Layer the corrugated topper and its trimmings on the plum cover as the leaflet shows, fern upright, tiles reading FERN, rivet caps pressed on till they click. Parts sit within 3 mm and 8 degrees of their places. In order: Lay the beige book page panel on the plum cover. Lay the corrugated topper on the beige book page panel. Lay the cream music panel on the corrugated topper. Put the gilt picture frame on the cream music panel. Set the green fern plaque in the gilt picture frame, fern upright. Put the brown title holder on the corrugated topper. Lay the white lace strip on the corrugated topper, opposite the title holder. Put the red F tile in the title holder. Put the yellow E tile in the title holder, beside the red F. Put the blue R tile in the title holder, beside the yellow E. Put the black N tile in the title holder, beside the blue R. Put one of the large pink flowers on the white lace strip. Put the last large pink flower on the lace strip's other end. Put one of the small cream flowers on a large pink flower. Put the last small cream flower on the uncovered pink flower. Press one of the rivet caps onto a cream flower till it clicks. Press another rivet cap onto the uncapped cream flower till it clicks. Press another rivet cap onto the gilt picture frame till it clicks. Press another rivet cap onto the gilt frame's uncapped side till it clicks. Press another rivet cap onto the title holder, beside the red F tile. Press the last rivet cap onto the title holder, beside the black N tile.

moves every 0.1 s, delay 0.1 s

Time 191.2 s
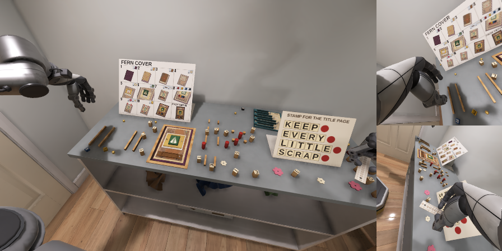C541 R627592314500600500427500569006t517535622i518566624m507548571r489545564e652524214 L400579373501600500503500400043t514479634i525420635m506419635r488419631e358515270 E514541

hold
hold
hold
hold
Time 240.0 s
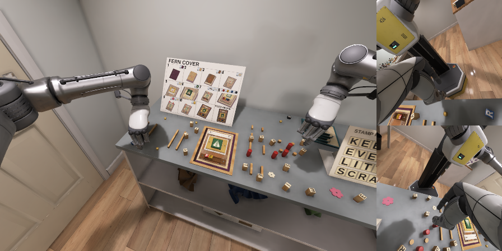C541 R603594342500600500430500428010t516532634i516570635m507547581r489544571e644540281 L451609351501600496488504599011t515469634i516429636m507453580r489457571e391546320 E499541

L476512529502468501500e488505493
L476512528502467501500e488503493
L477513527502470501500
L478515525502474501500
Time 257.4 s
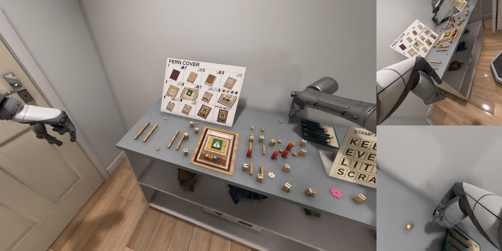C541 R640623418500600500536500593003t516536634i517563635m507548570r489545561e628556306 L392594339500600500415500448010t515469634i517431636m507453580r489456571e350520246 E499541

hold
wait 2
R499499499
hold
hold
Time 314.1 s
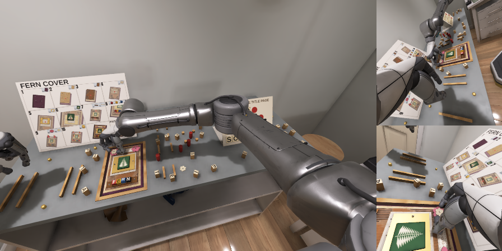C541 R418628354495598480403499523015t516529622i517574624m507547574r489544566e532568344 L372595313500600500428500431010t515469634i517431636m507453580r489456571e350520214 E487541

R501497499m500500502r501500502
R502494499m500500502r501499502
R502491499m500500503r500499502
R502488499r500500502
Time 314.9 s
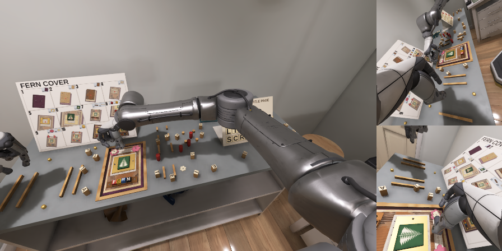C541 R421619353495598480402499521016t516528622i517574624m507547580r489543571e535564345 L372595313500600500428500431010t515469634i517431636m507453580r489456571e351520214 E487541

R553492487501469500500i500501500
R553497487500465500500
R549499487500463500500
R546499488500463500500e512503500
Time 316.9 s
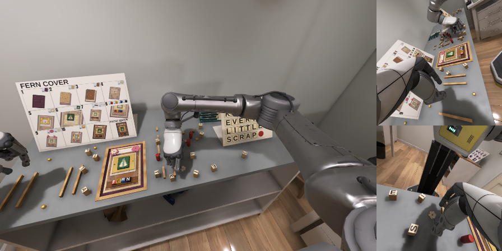C541 R492624337514599496486498401019t516526622i517575624m507547580r489543571e568567346 L372595313500600500428500431010t515469634i517431636m507453580r489456571e350520214 E487541

hold
R505509498
R509518497500499501500
R509519498
R505513499
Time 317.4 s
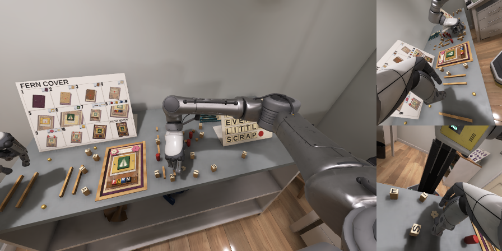C541 R493628337514599496486497401019t516526622i517575624m507547580r489543571e570569345 L372595313500600500428500431010t515469634i517431636m507453580r489456571e350520214 E487541

R502507499
R501503499
R501501499
hold
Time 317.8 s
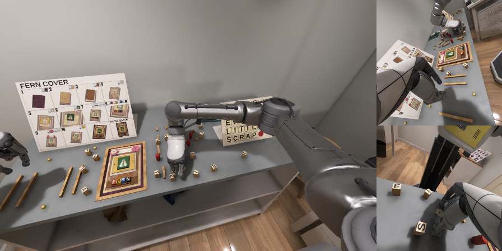C541 R494632336513599496487497401019t516526622i517575624m507547580r489543571e570572345 L372595313500600500428500431010t515469634i517431636m507453580r489456571e350520214 E487541

Rt500501500i500498500
Rt501504500i501495500
hold
Rt501504500i501495500
Rt500504500i500495500
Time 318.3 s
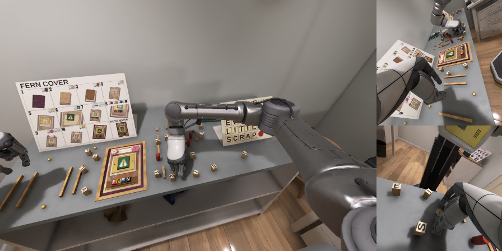C541 R494632336513599496487497401014t516529622i518571624m507547580r489543571e570572345 L372595313500600500428500431010t515469634i517431636m507453580r489456571e350520214 E487541

Rt501504500i500495500
Rt500504500i500495500
Rt501504500i501495500
Rt500501500i500498499
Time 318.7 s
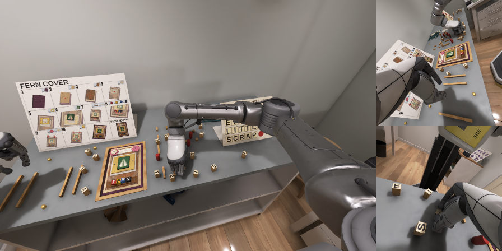C541 R494632336513599496487497401007t517533622i518566624m507547580r489543571e570572345 L372595313500600500428500431010t515469634i517431636m507453580r489456571e350520214 E487541

Rt500504499i501496498m500500498r500500498
Rm500500496r500500497
Rt501505499i501494498r500500497
Rm500500497r500500497
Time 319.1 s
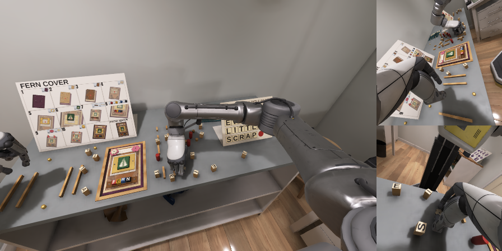C541 R494632336513599496487497401007t517533622i519566624m507547578r489543569e570572345 L372595313500600500428500431010t515469634i517431636m507453580r489456571e350520214 E487541

R501498499m500500497r500500497
R501496499m500500497r500500497
R501493500t501506498m500500497r500501497
R501491500
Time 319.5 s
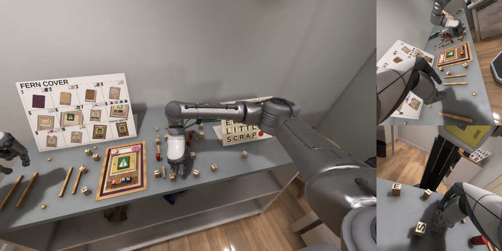C541 R494631336513599496487497401007t517533623i519565624m507547573r489543565e570571345 L372595313500600500428500431010t515469634i517431636m507453580r489456571e350520214 E487541

R501489499i501495498m500501497r500501498
R501488499
R501492499r500501499
hold
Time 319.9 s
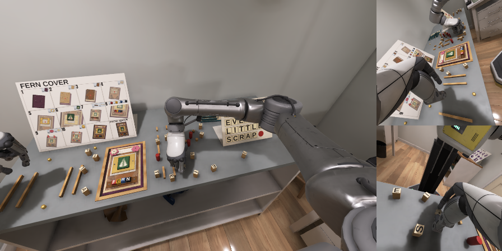C541 R494627336513599496487498401008t517533622i519566624m507548570r489545563e571569345 L372595313500600500428500431010t515469634i517431636m507453580r489456571e350520214 E487541

R501499499
hold
R501497499
R500488500e498491502
R496479502500502500500e497486503
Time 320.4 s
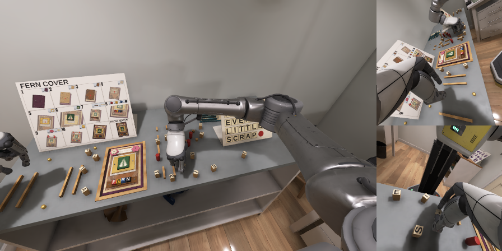C541 R494626336513599496487497401008t517533622i519566624m507548570r489545562e571569345 L372595313500600500428500431010t515469634i517431636m507453580r489456571e350520214 E487541

R482475508500511500500e490486504
R467479514500520499500
R458487518500527499500
R456495519500531500500
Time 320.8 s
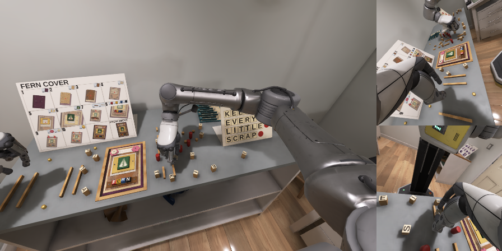C541 R484617341513599493468498405008t517533622i519566624m507548570r489545562e567563347 L371595313500600500428500431010t515469634i517431636m507453580r489456571e350520214 E487541

R457498519500532500500
R458499519500533501500e486500501
R458500518501533501500e486499501
R458500518501532501500e484499501
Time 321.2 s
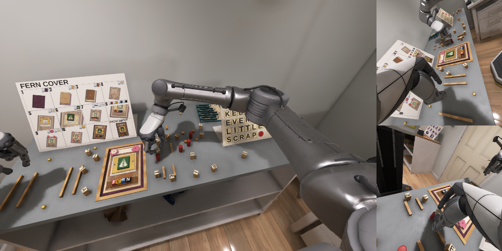C541 R466616348510599487429498430008t517533622i519566624m507548570r489545562e559563347 L372595313500600500428500431010t515469634i517431636m507453580r489456571e350520214 E487541

R456500519501532501500e480499501
R455502520501531501500e478500500
R461508517501524501500e475503499
R470514512501515501500
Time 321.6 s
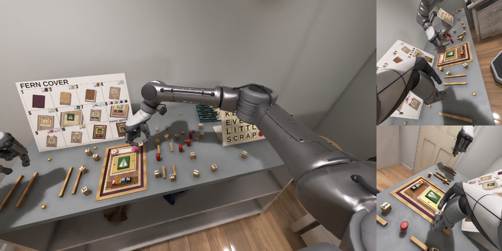C541 R447617356505598483406499466007t517533622i519566624m507548570r489545562e551562348 L372595313500600500428500431010t515469634i517431636m507453580r489456571e350520214 E487541

R483516506501508502500
R495515502
R501510501
hold
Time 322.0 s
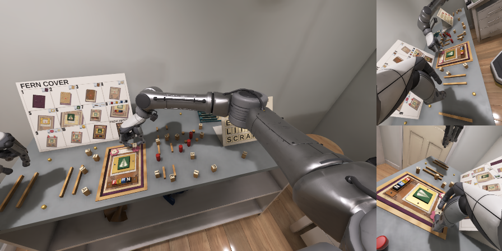C541 R440624359502599483403498476007t517533622i519566624m507548570r489545562e545565347 L372595313500600500428500431010t515469634i517431636m507453580r489456571e350520214 E487541

R501501499
hold
hold
hold
hold
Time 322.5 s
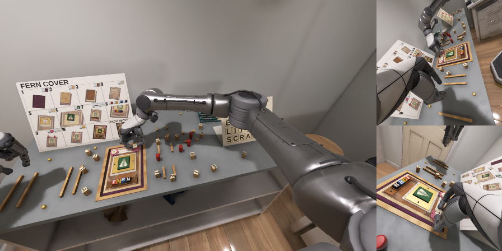C541 R440624359502599483403498476007t517533622i519566624m507548570r489545562e545566347 L372595313500600500428500431010t515469634i517431636m507453580r489456571e350520214 E487541

R500501499499500499500
R500503499497500499500
R500503499
R501503499
R501502499
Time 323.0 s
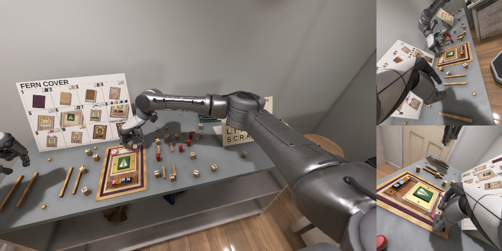C541 R440626359503598481403498476007t517533622i519566624m507548570r489545562e544567346 L372595313500600500428500431010t515469634i517431636m507453580r489456571e350520214 E487541

R501502499
R501502499
R501502499
R501502500
